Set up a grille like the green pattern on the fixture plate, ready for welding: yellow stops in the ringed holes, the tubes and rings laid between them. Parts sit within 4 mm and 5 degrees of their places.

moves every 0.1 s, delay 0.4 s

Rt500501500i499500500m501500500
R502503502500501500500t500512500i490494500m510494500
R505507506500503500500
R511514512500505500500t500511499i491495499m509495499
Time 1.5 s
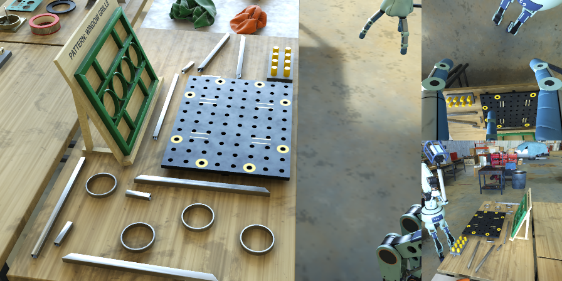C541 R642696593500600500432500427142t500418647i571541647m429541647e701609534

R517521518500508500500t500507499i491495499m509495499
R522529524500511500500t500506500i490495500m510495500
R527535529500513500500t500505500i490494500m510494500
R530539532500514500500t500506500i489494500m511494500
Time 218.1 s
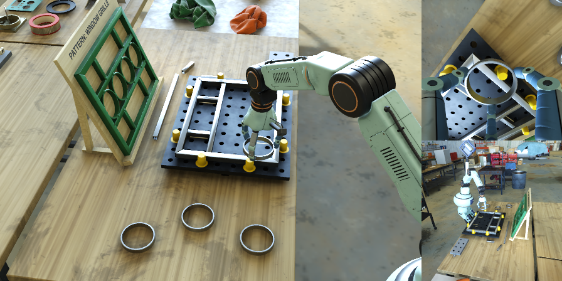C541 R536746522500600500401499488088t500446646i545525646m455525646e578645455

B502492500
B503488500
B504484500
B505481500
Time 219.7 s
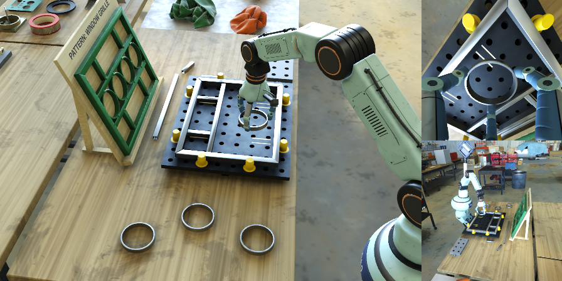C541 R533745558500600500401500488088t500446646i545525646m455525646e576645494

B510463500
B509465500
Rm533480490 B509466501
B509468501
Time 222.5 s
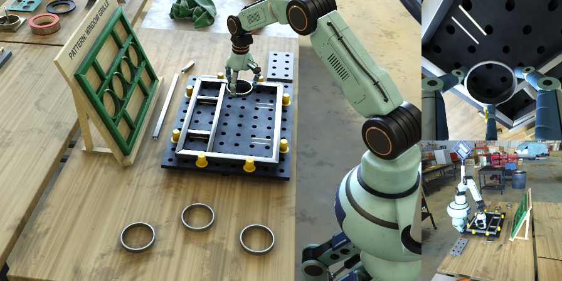C541 R525755610500600500401500488088t500446646i545525646m455525646e567650546

R500502499501500499500
R499503499
R499504499
R500505500
R500506500
R500505500
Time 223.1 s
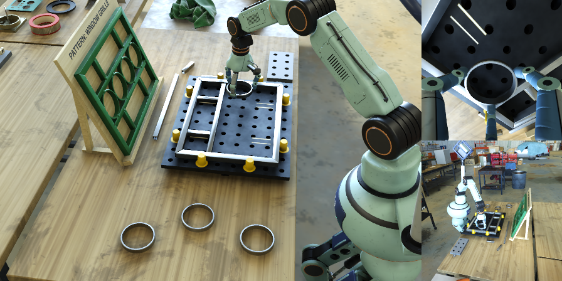C541 R525756609500600501401500488088t500446646i545525646m455525646e567650546

R500505500
R500505500
R500506500
R499505500
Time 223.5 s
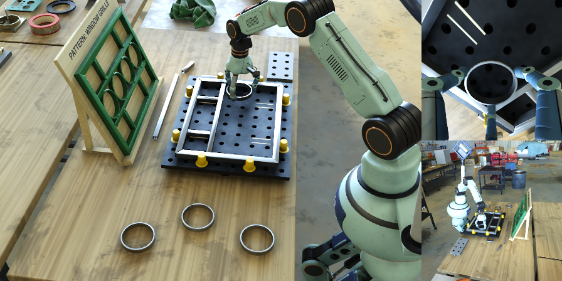C541 R525758609500600501401501488088t500446646i545525646m455525646e566651547

R499503501
R498502503
hold
hold
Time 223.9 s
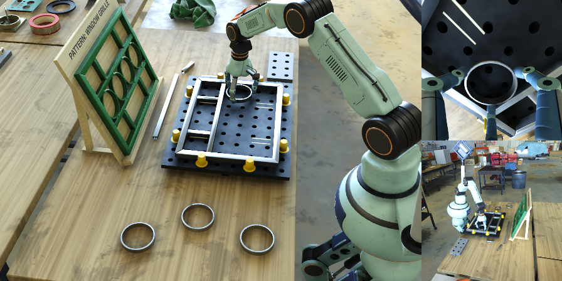C541 R525760610500600501401501488088t500446646i545525646m455525646e566653547

hold
Rt500513499i482490497m517490497
Rt500499500i500500501m500500501
Rt500498500i502501500m498501500
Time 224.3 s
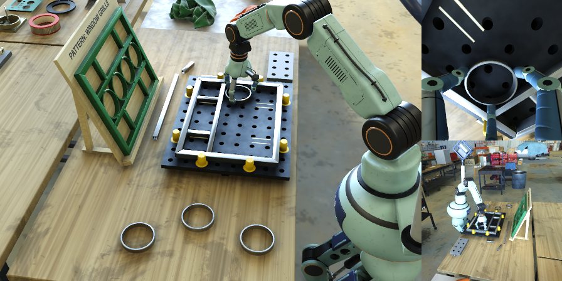C541 R524762610500600501401500488088t500446646i545525646m455525646e565654548

Rt500496500i503502500m497502500
R500501500i503502500m497502500
hold
Ri502502500
Rt500501500m499501500
R500495500
R500487500
R497478494500501500500i500501500m500501500
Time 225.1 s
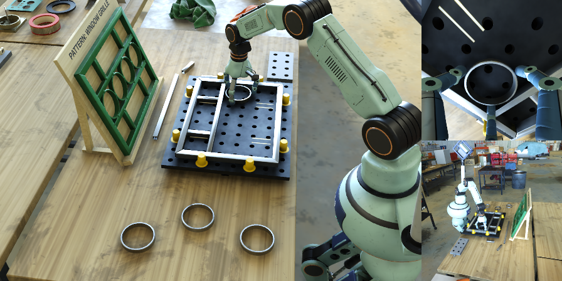C541 R524762610500600501401500488098t500442646i549527647m451528647e565654548

R492470485500502500500
R486472471500503500500
R478483457500504500500
R473494448500505500500
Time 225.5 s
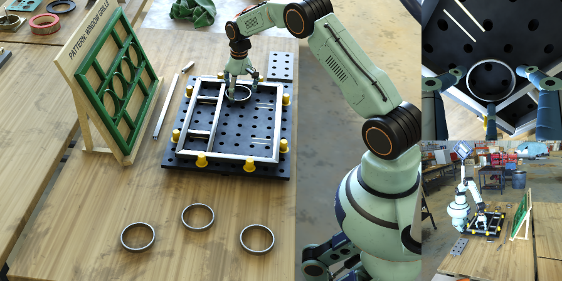C541 R524756609500600501401500488099t500442646i550528647m450528647e566651546

R472499444500505500500
R472500444499506500500
R472500444499506500500
R472500443499505500500
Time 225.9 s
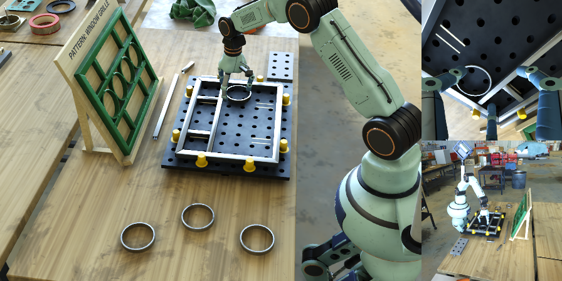C541 R515749592500600502400500494099t500443646i550529647m450529647e564642535

R473500444499505500500
R472500445499506500500
R471501444500506500500
R471501443500505501500
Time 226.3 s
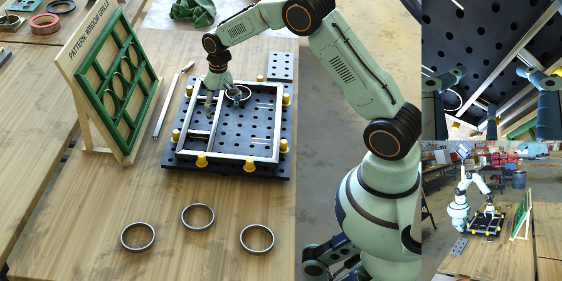C541 R505749570500600502400500502099t500443646i550529647m450529647e561638525

R472500445499505501500
R473500445499505500500
R472500445499505500500
R471500444499506500500
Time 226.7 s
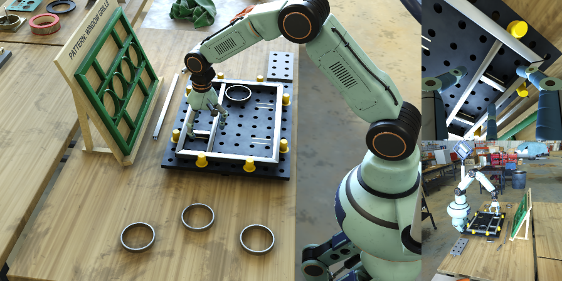C541 R491749542500600502401500511099t500443646i550529647m450529647e555636511

R472501444499506501500
R472501445500505501500
R472500444500505500500
R471500443499505500500
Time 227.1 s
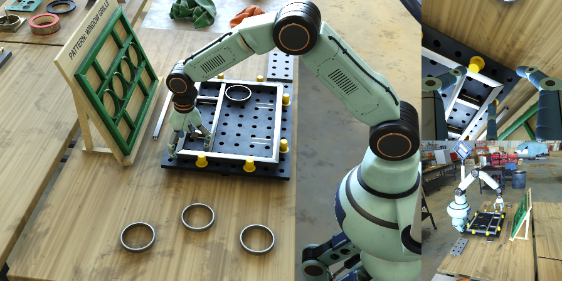C541 R480749521501600501402500518099t500443646i550529647m450529647e551638504

R472501445499506501500
R472501444499506501500
R472501443499505501500
R473504447500505501500
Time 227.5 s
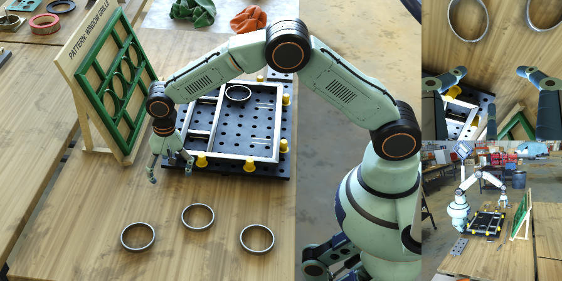C541 R468749496501600501404501526099t500443646i550529647m450529647e544643493

R475510451500505500500
R481519462499504500500
R488529476499502501500
R494531489
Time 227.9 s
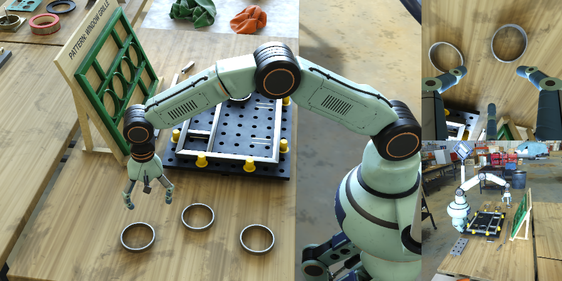C541 R455749469500600501407500536099t500443646i550529647m450529647e535657479

R498524497
R500515500
hold
hold
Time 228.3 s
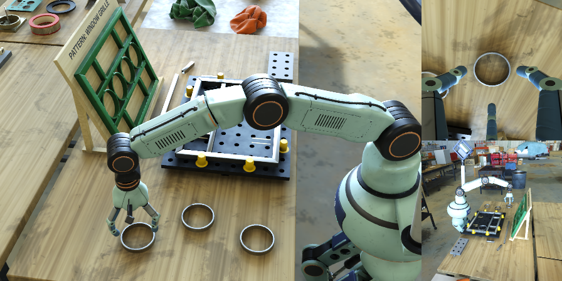C541 R449760457500600500408500539099t500443646i550529647m450529647e530671473

hold
R501505500t500495500i504502500m496502500
R502510500
R501513500t500496500
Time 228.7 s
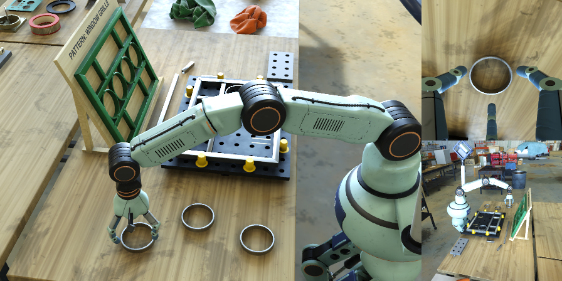C541 R449764457500600500408500539099t500443646i550529647m450529647e529672473

R500513500
R500512500
R500509500
R500505500
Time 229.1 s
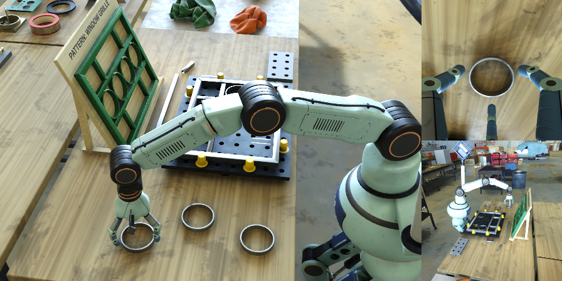C541 R449767457500600500408500539106t500438646i553530647m447530647e529673473

hold
hold
hold
Rt500508500i490494500m510495500
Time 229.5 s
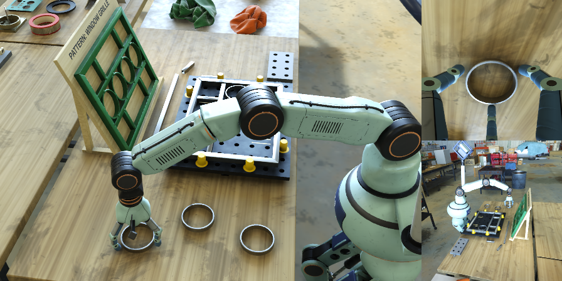C541 R449771457500600500408500539107t500438647i553531647m447531647e528675473

hold
Rt500510500i491495500m510495500
Rt500503500i497498500m503498500
Rt500517499i479488497m520488497
Rt500531494i462478488m538478488
Rt500538491i455474483m545474483
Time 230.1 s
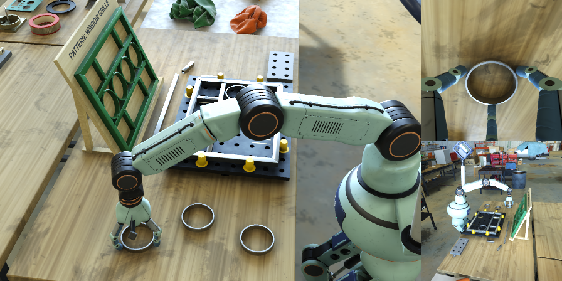C541 R449771457500600500408500539094t500444647i547527647m453527647e528676473

Rm544475483
R500496500t500533493i459477486m540476486
R500488500t500530494i462478488m537478488
R500477500t500527495i465480490m534479490
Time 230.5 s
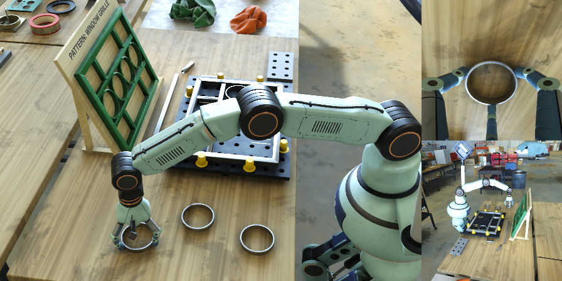C541 R449771457500600500408500539089t500446647i545526647m455526647e528676473

R500466500t500526495i467481491m532481491
R504461504t500525496i468482492m531481492
R509460510t500524496i469482492m530482492
R517466522
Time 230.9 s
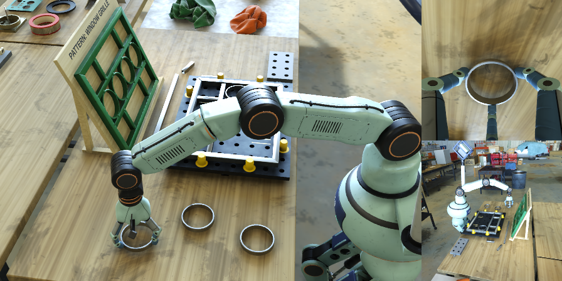C541 R449769457500600500408500539088t500447646i545526646m455526647e529674473

R528479535
R535490545m530482493
R538496548
R539499548
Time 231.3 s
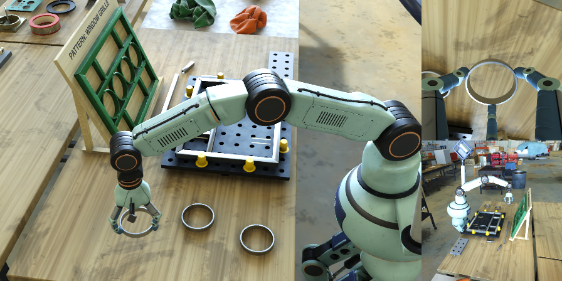C541 R451754459499600500408499539089t500447646i545526646m455526647e533664474

R539500548
R539499549
R539499549
R539499548
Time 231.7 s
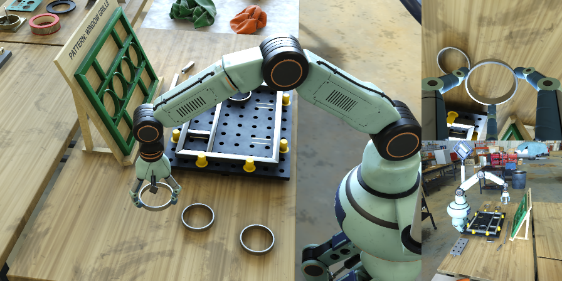C541 R465748477499600500408499539089t500447646i545526646m455527647e542646483

R539500548
R538500547
R538500549
R538499549
